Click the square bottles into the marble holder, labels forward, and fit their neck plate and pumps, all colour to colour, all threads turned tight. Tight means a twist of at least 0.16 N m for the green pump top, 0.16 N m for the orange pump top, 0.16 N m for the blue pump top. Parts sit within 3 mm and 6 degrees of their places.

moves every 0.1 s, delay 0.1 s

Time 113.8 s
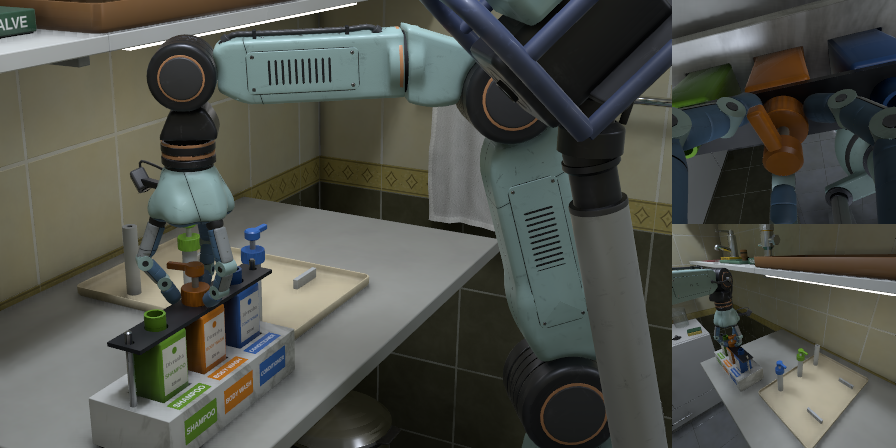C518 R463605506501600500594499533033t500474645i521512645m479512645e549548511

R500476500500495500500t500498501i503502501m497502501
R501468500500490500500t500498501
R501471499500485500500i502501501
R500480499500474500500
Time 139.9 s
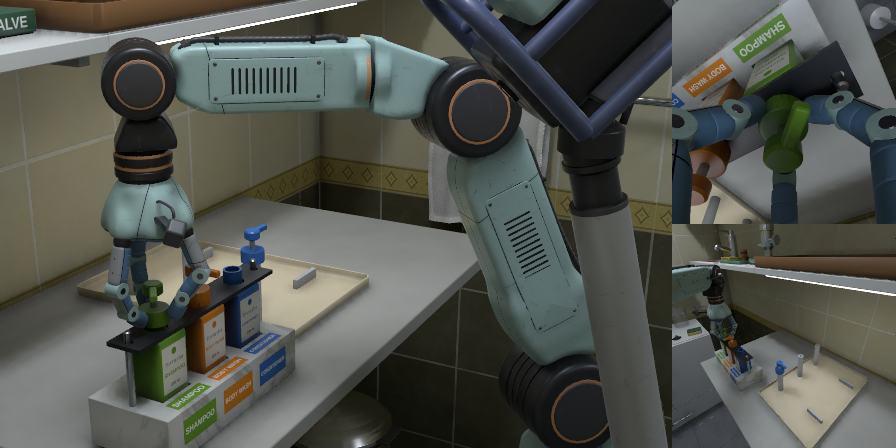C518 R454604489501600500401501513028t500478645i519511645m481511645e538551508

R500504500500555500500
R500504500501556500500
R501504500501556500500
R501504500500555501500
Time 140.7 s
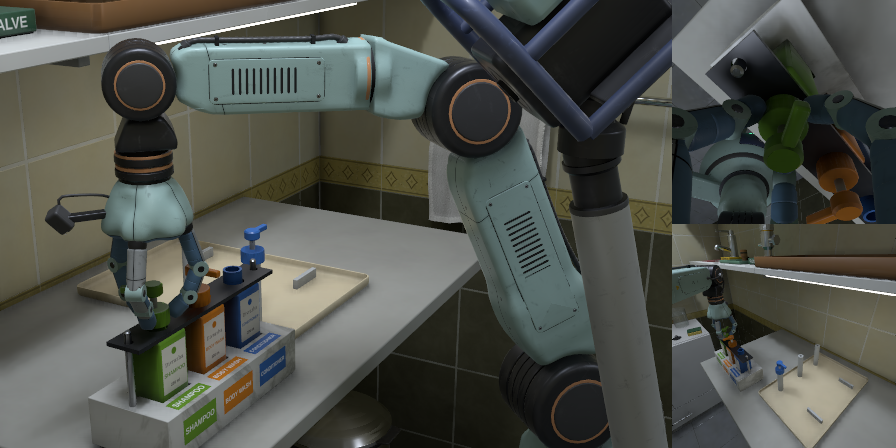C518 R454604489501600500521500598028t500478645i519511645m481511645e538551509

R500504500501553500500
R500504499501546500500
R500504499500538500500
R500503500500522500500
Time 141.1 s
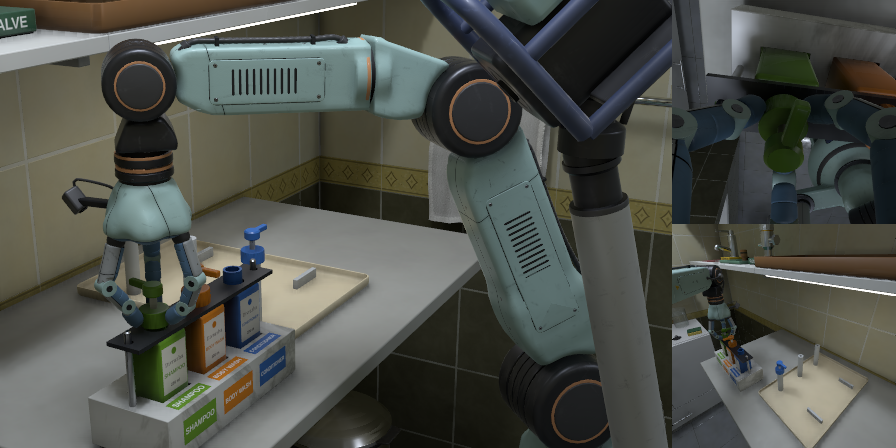C518 R454604489501600501581499559028t500478645i519510645m481511645e538551508

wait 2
Rt500505498i495497499m504495498
Rt500502500i498499500m501498500
Rt500499500i501501500m499501500
Rt500497500i502502500m497502500
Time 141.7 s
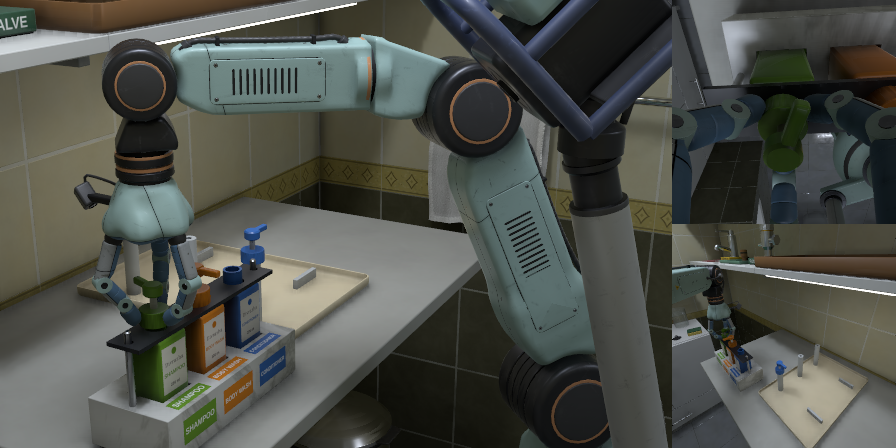C518 R454604489501600501587499548029t500477646i519511645m481511645e538551509

Rm498501500
hold
R500498500t500499500i501500500m499500500
R500484500500497500500t500498501i502501501m498501501
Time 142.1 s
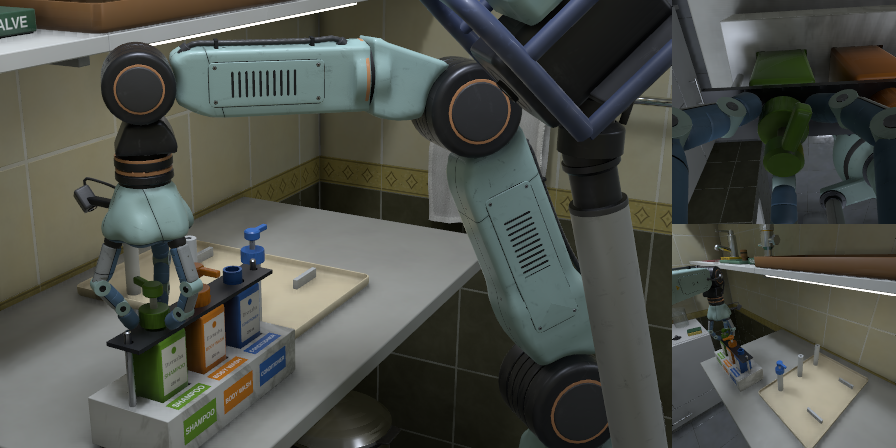C518 R454605489501600501587498548034t500474646i521512645m479512645e538551509

R500470500500492500500t500498501i503502501m497502501
R501469500500487500500t500498501
R501476500499481500500i502501501
R500486500499468500500t500499500
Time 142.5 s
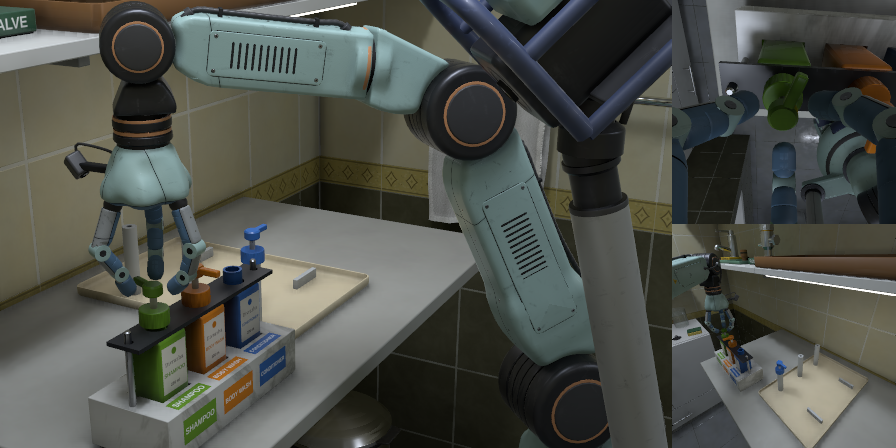C518 R454593489501600501579499561039t500472647i524514646m476514646e536552508

R500495500500455499500
R500500499500450499500
R500501500500448500500
R500500500500448500500
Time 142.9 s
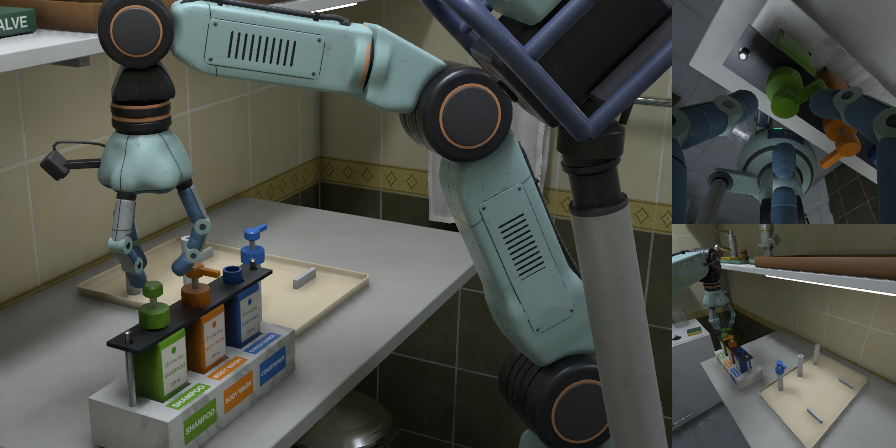C518 R454591489501600500523500597040t500472647i525514647m476514646e535552508

R500500500500449500500
R500501500500447499500
R500500500500448499500
R500500500500448500500
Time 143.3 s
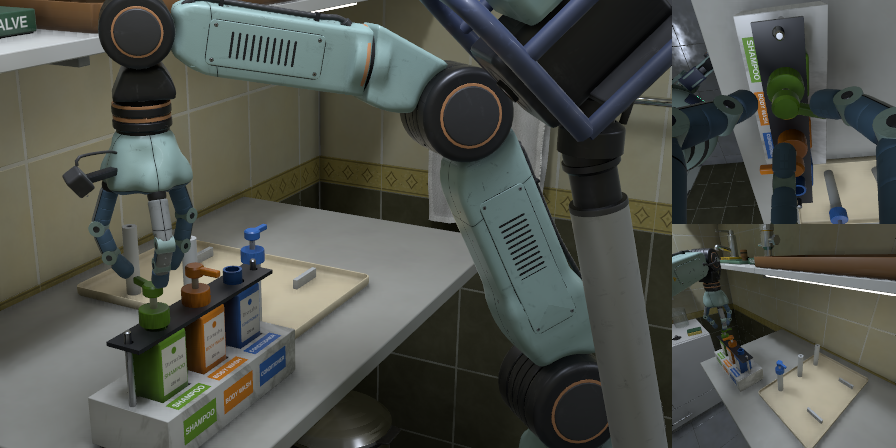C518 R454591489501600500448500585040t500472647i525514647m476514646e535552508

R500500500500448500500
R500500500500449500500
R499500500500448499500
R500500500500447499500
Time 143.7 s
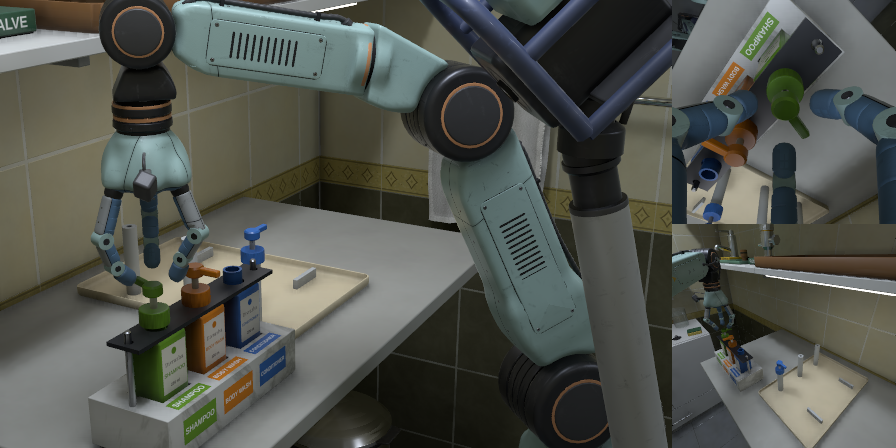C518 R454591489501600500403501523040t500472647i525514647m476514646e536552508

R500500500500448500500
R500500500500448500500
R500500500500449500500
R500500500500448499500
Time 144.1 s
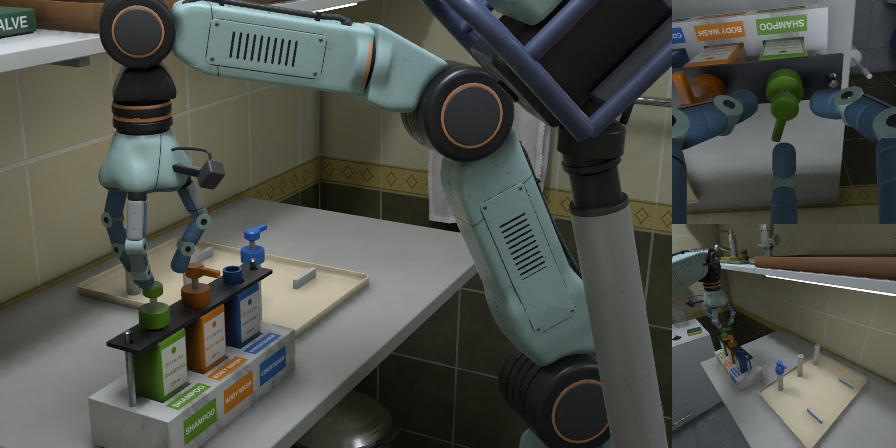C518 R454591489501600500415501447040t500472647i525514647m476514646e535552508

R500500500500447499500
R500500500500448500500
R500500500500448500500
R500500500500449500500
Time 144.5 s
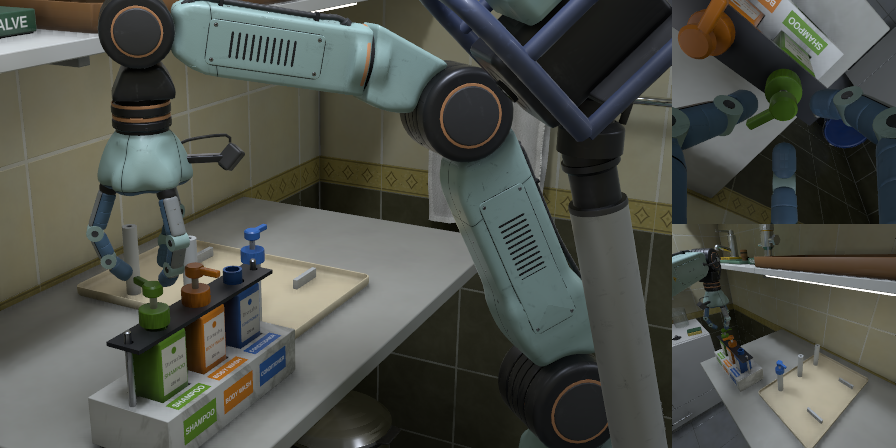C518 R454591489501600500479500402040t500472647i525514647m476514646e535552508

R500500500500449500500
R500500500500448500500
R500500500500448500500
R500500500500448499500
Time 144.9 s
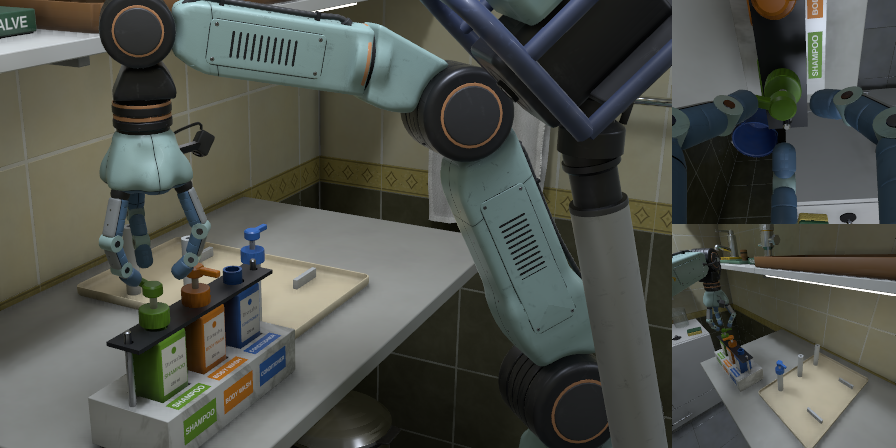C518 R454591489501600500554499416040t500472647i525514647m476514646e535552508

R500502500500450500500
R500511500500463500500
R501519500500475500500
R500522500500482500500
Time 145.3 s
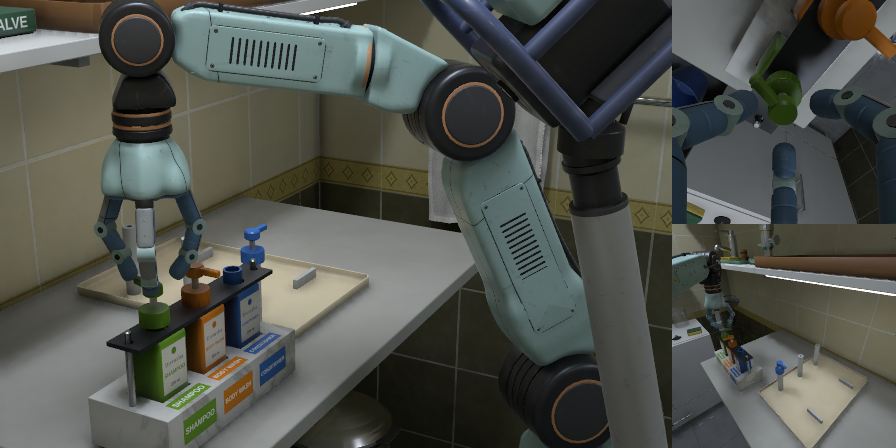C518 R454596489501600500595499469040t500472647i525514647m476514646e536552508

R500520500500485500500
R500514500500491500500
R500509500500495500500
R500505500
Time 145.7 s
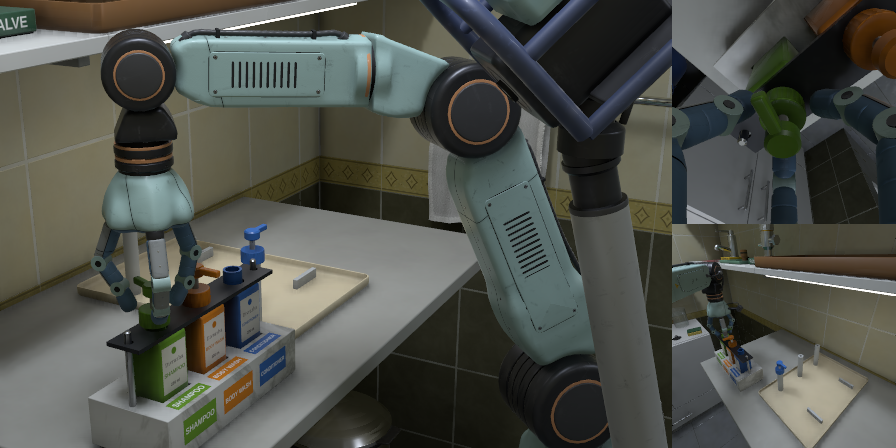C518 R454602489501600500599499484040t500472647i525514647m476514646e538551508

hold
hold
hold
Rt500511500i490494500m509495501
R499501501500500501500
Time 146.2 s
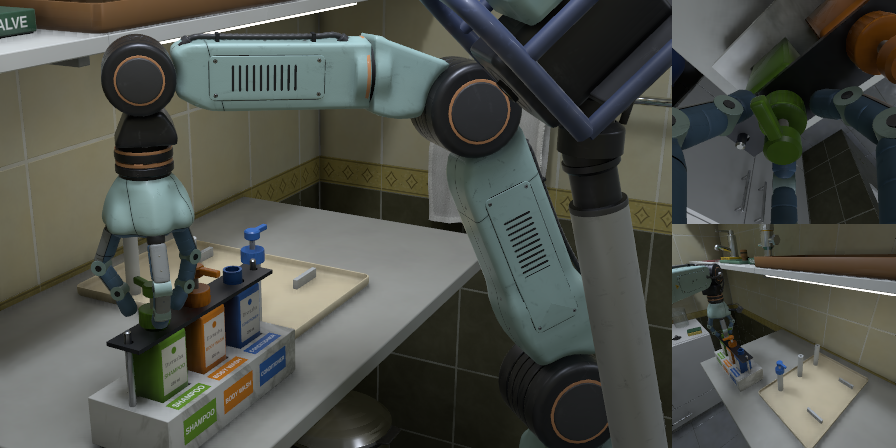C518 R454603489501600500599499484040t500472647i524514647m476514646e538551509

R499502501t500501500i497498499m502499500
R500503501t500501498i496497497m503498497
Rt500505496i492495494m507495494
R500502500t500507496i492495495m509495495
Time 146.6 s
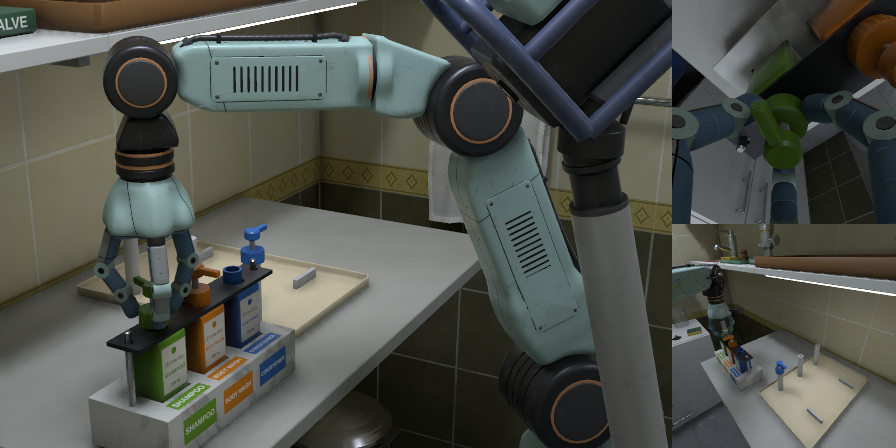C518 R454604490501600500599499484029t500477646i519511646m480511646e538551509

R499502500i493495496
R499502500501503500500t500506498
R500502500500522500500
R500502500500543500500
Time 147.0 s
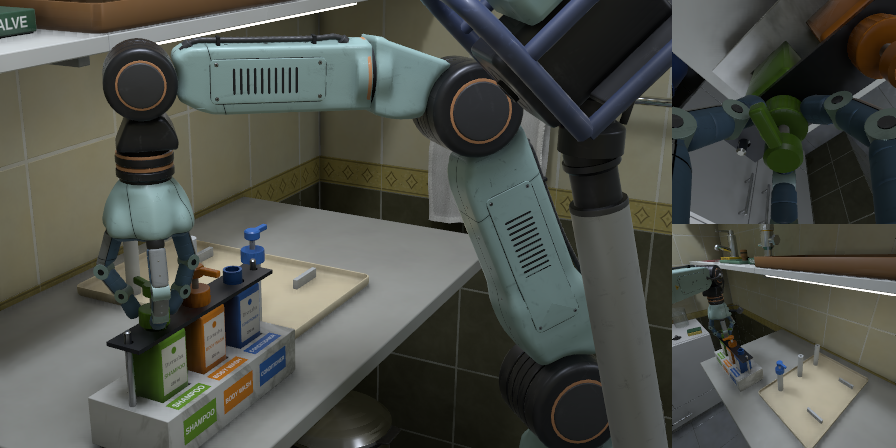C518 R454604490501600501598500479028t500478645i519510645m481512645e538551509

R499502500500553501500
R499502500500556501500
R500502500500556500500i491497497m506494497
R500503500500555500500
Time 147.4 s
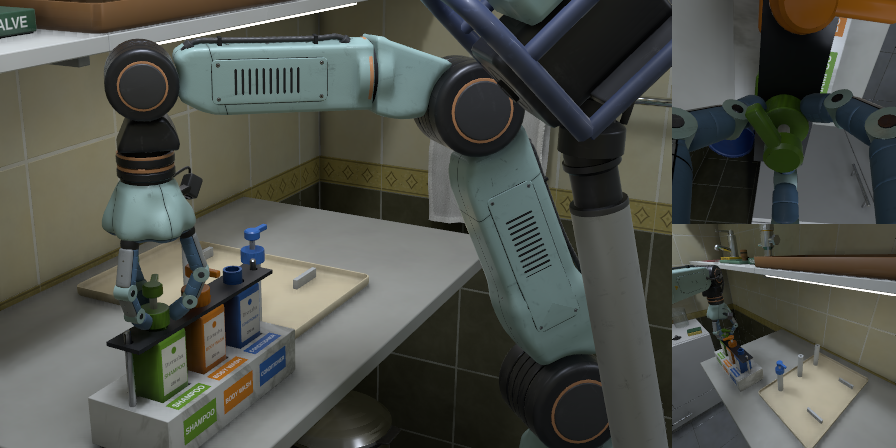C518 R454604489500600501554500416028t500478645i519510645m481512645e538551509

R499503501500554500500
R499503501499555501500
R499503500500555501500
R500503500500555500500
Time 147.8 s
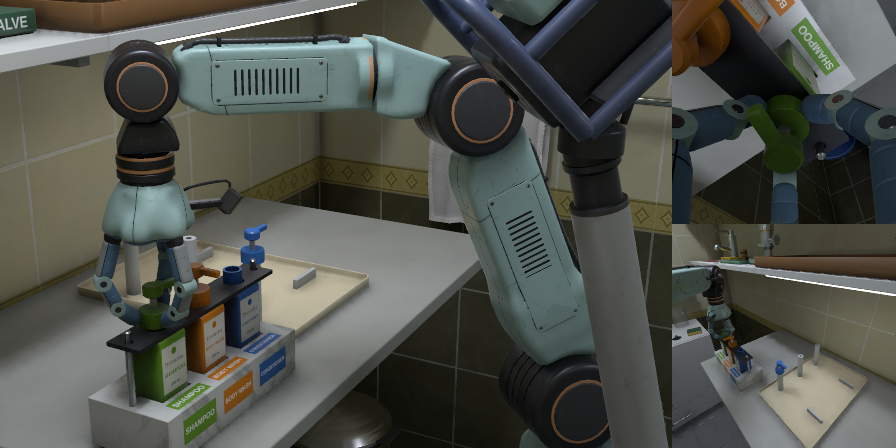C518 R454604489500600500476500403028t500478645i519510645m481512645e538551509

R499503501499555500500
R499503501499555500500
R499503501500556500500
R499503501500554500500
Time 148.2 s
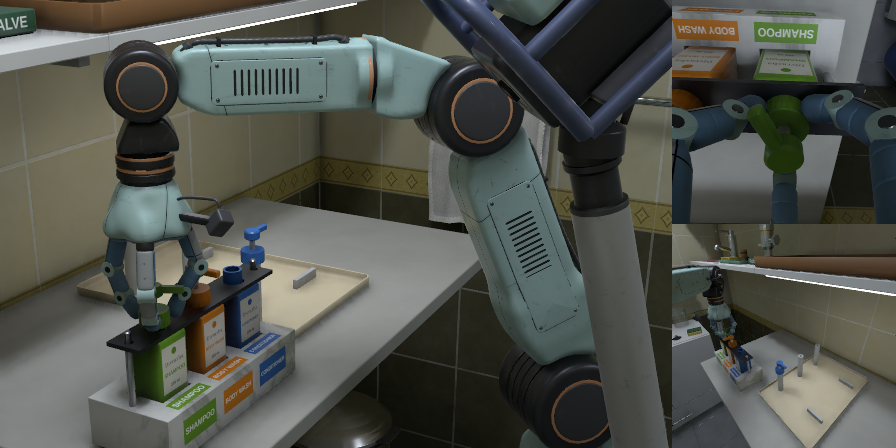C518 R454605489500600500412500453028t500478645i519510645m481512645e538551509

R500503501500554501500
R500503501500555501500i491498497m506493497
R500503501500556500500
R500503501500556500500
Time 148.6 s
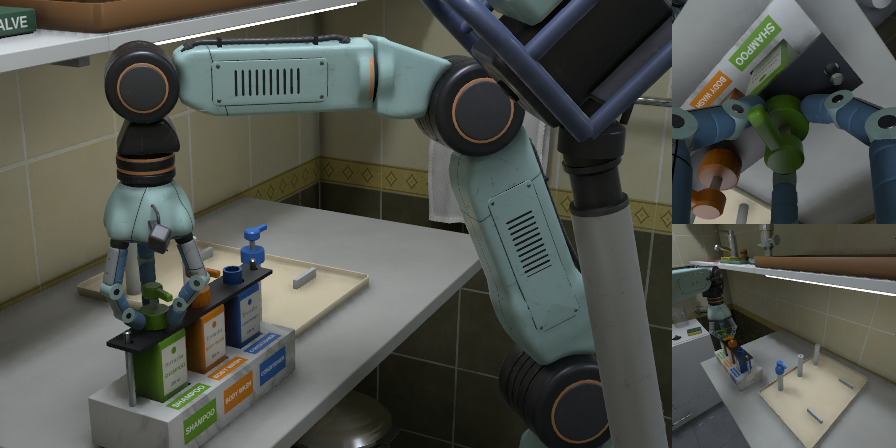C518 R454605489500600500405500531028t500478645i519510645m481511645e538551509

R500503501500556500500
R500503501500554500500
R500503501500555500500
R500503501500555500500
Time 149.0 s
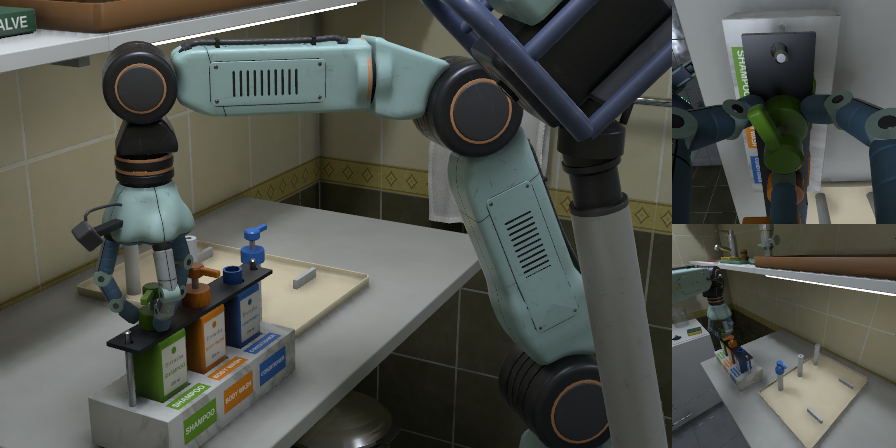C518 R454605489501600500459500591028t500478645i519510645m481511645e538551509

R500503501500554501500
R500502501500554501500
R500502500500555500500
R500503500500554500500
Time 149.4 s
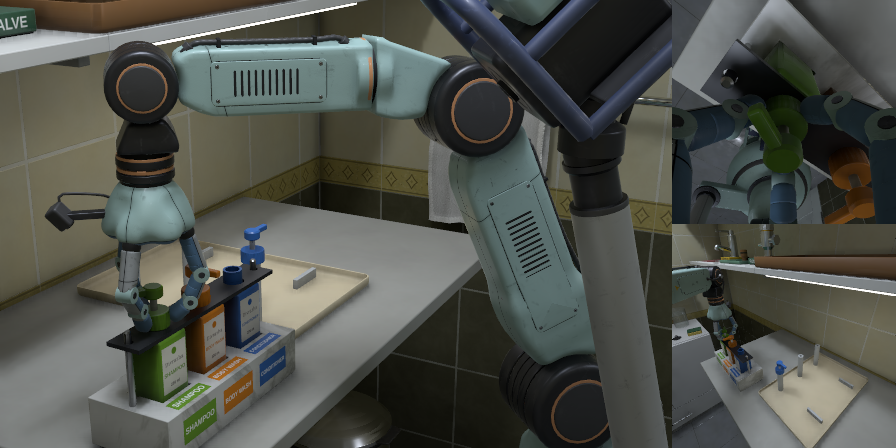C518 R454605490500600500539500592028t500478645i518510645m480511645e538551509

R500503500500546500500i493497498
R500502500500537500500
R500502500500522500500
hold
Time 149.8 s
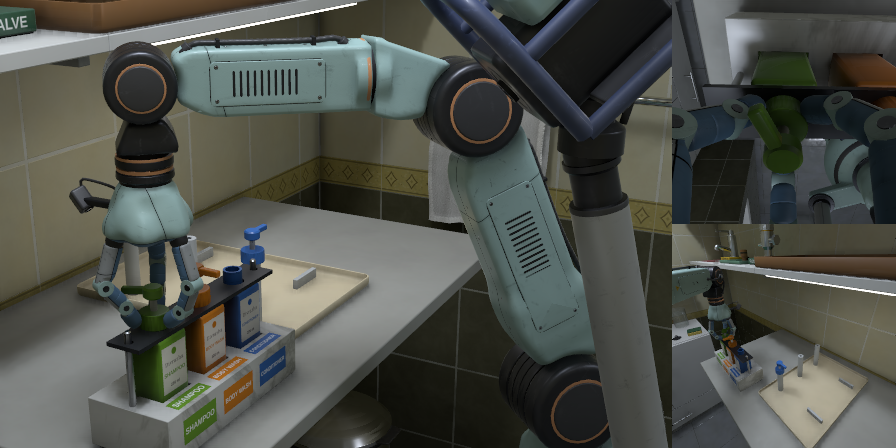C518 R454605490500600500586499552028t500478645i518510645m480511645e538551509

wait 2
Rt500503499i496498499m503497499
Rt500499500i499500500m501500500
Rt500498500i502501500m498501500
Rt500497500i503502500m497501500
hold
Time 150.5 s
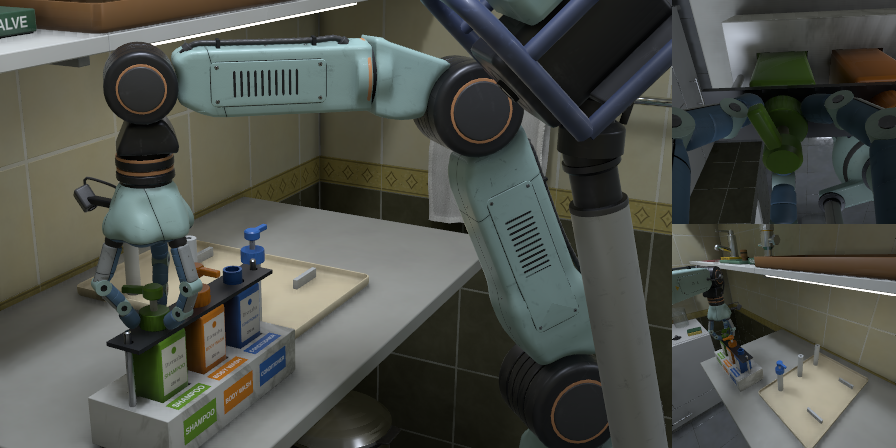C518 R454605490500600500587499549031t500476646i520511645m479512645e538551509

hold
R500492500500498500500t500498500i502502500m499501500
R500477500500495500500t500498501i503502501m499502501
R501469500500490500500t500498501m499502501
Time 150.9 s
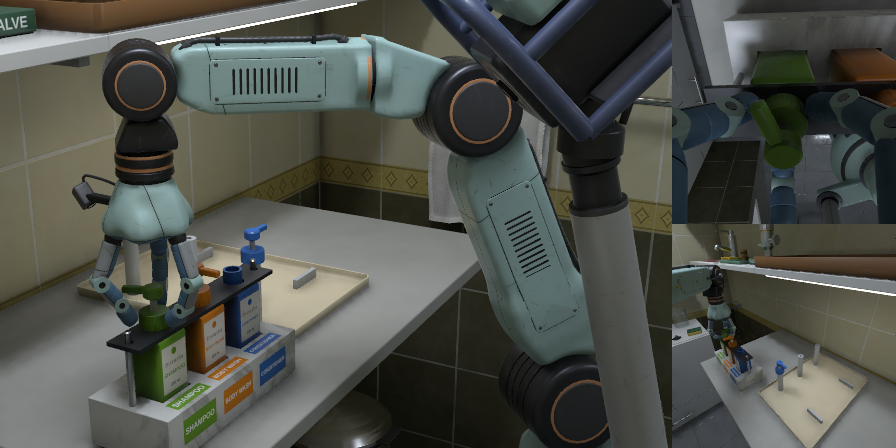C518 R454601490500600500585499552037t500473646i523513646m477513645e538551508

R501470499500485499500m499501501
R501480499500474499500
R500492500500459500500
R500498500500449500500m499500500
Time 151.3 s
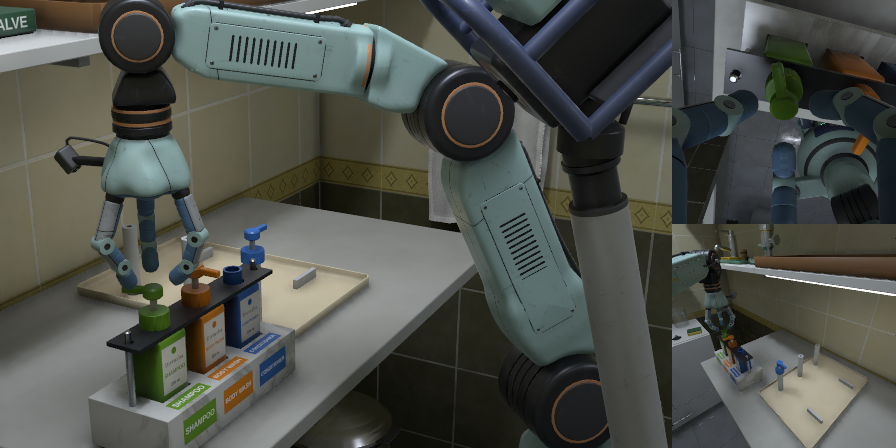C518 R454592489501600500565499576040t500472647i524514646m476514646e536552508

R500500500500446499500
R500501500500446499500
R500500500500446500500
R500500500500447500500
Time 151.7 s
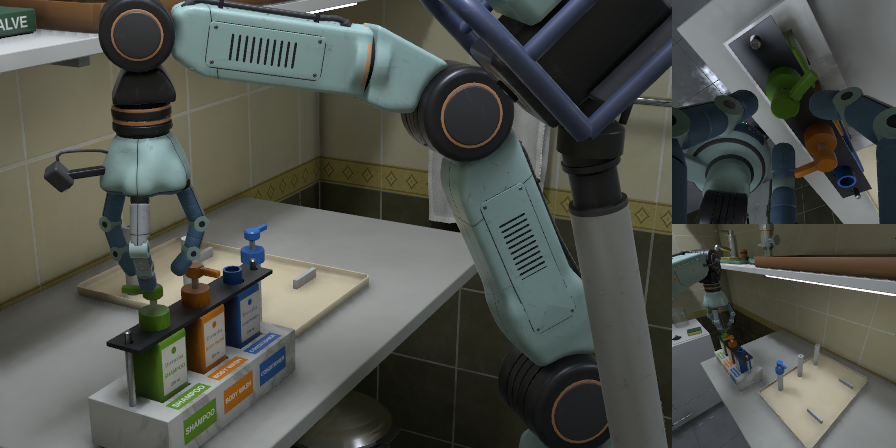C518 R454592489501600500489500599040t500472647i524514646m475514646e536552508

R500500500500446499500
R499500500500446499500
R500500500500446500500
R500500500500446500500
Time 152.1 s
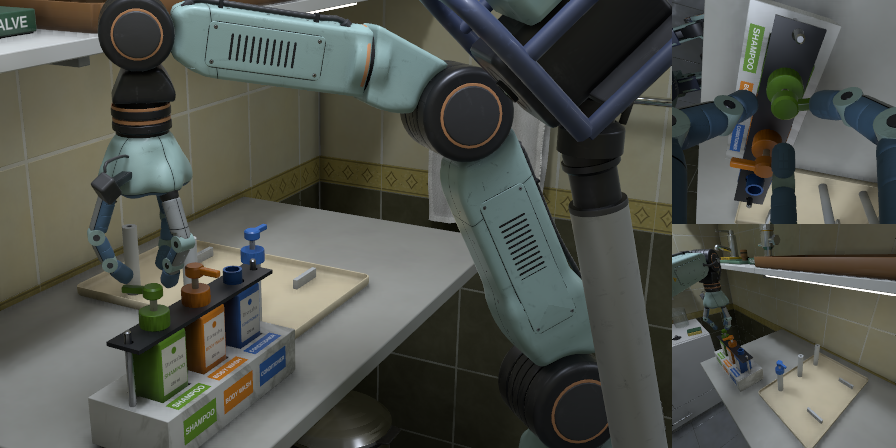C518 R454592489501600500420500560040t500472647i524514646m475514646e535552508

R500500500500446499500
R500500500500445499500
R500500500500445500500
R500500500500445500500
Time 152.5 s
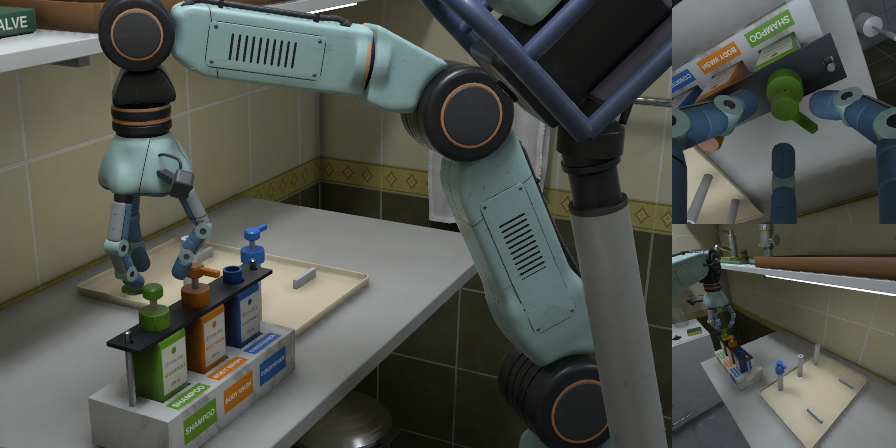C518 R454592489501600500402501482040t500472647i524514646m475514646e536552508

R500500500500446500500
R500500500500446499500
R500500500500447499500
R500500500500446500500
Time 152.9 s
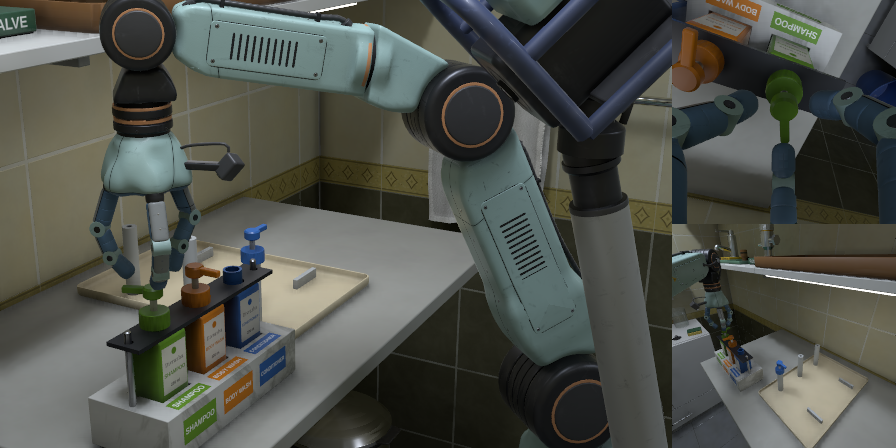C518 R454592489501600500446501416040t500472647i524514646m475514646e536552508

R500500500500445500500
R500506500500455500500
R499516500500469500500
R500521500500479500500
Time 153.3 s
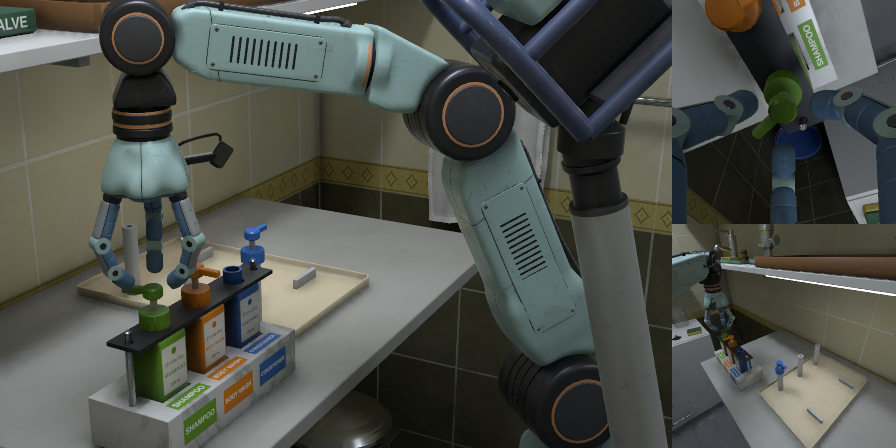C518 R454594489501600500516500401040t500472647i524514646m475514646e536552508

R500521500500483500500
R500517500500488500500
R500512500500493500500
R500507500500497500500
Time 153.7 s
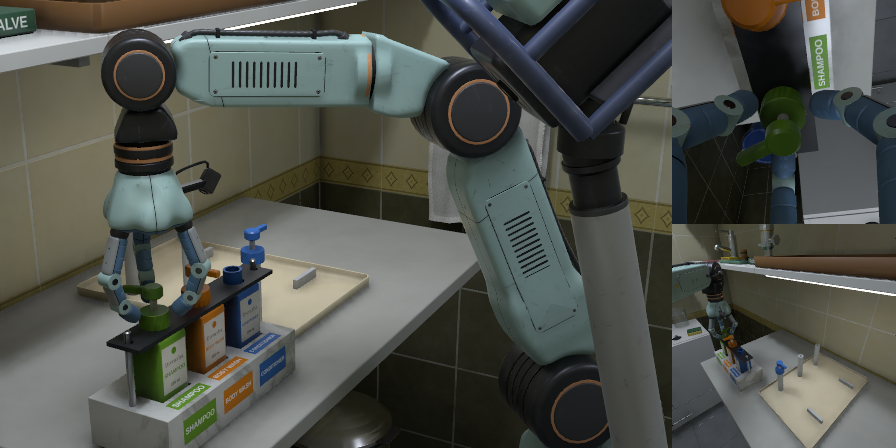C518 R454602489501600500538499407040t500472647i524514646m475514646e538551509

hold
hold
hold
R501501500t500511500i491494500m510495500
R501502500501500500500
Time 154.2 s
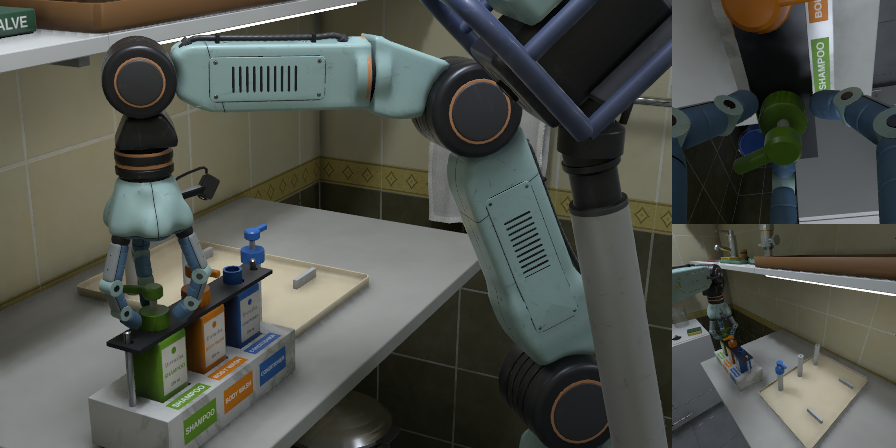C518 R454603489501600500539499408040t500472647i524514646m475514646e538551509

R500503500t500504499i495497499m505498499
R500503500t500512493i486492492m515491491
R500503500t500523487i473485481m528484481
R500503500t500528483i467482474m534480474
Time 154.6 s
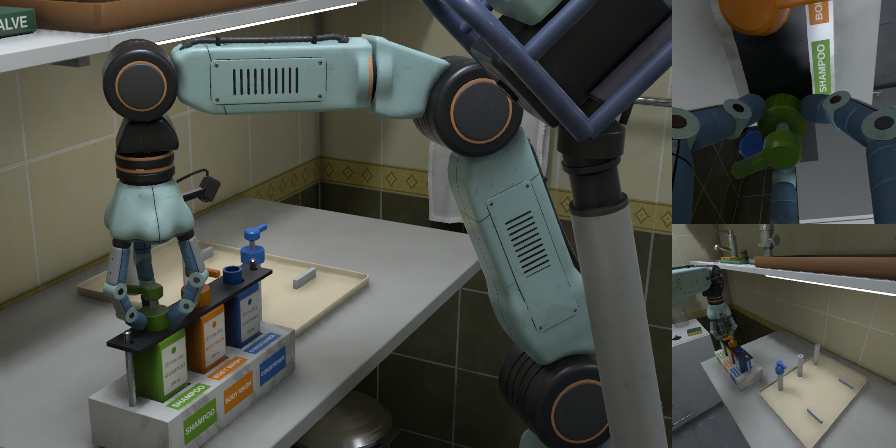C518 R454604489501600501539500408027t500478646i518510646m481511646e538551509

R500503500i468482475m533481475
R500502500500503500500
R500503500500521500500t500526485i469482476
R500503500500540500500
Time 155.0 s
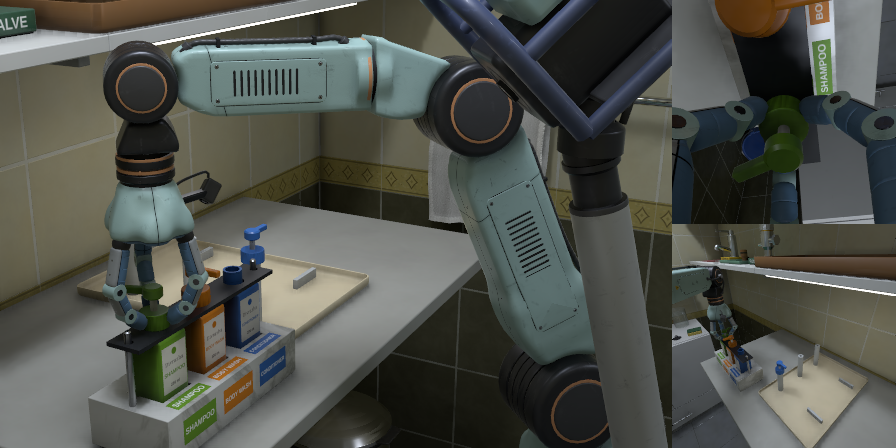C518 R454605490501600501534500406025t500480645i518509645m482512645e538551509

R500503500500549500500
R500504500500551500500i467485476m530478476
R500504500500552500500
R500504500500551500500
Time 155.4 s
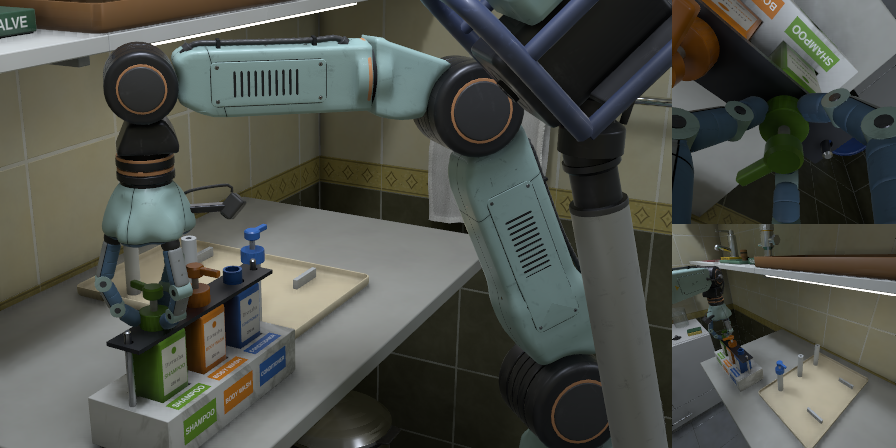C518 R454605489501600501463501407025t500480645i518508645m482513645e538551509

R500505500500550500500
R500505500500550501500
R500505501500551500500i467486477m530477477
R500505501500550500500
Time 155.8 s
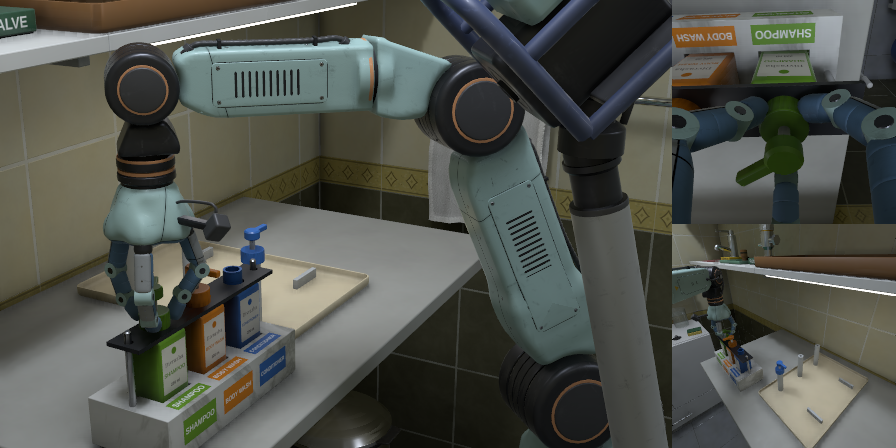C518 R454605489500600501406501467025t500480645i518509645m482512645e538551509

R500505501500552500500
R500505501500551500500
R500505501500552500500t500525486i466486476m530476476
R500505501500550500500
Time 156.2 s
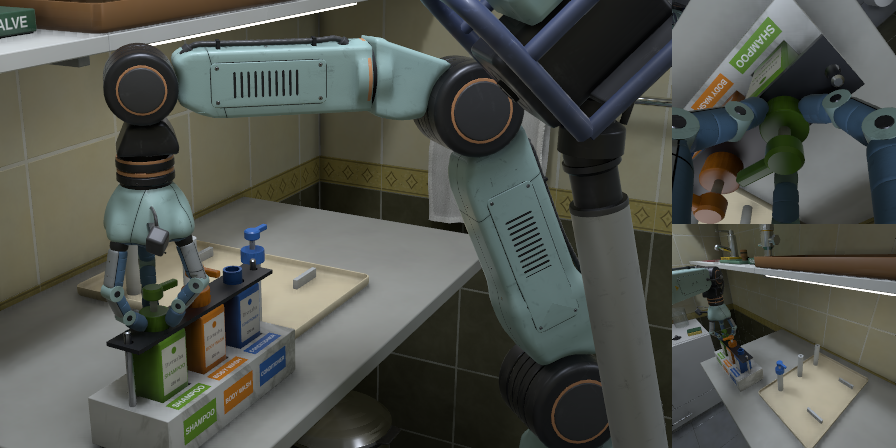C518 R454605489501600500406500533025t500480645i518509645m482512645e538551509

R500505501500543500500
R501505501500534500500
R501505501501520500500
R501505501501508499500
